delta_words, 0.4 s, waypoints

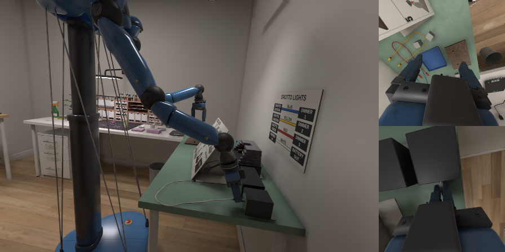R 215 380 586, 35 94 -5, -15 0 -99, 10. L 84 198 1287, 6 100 0, -73 4 68, 94. Base. Camera 422, 2 20 98, 100 -8 0

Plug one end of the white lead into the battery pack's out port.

R right 15 up 1 near 3 tipright 1 close 10 L right 2 down 1 near 1 tipaway 0 B501499500
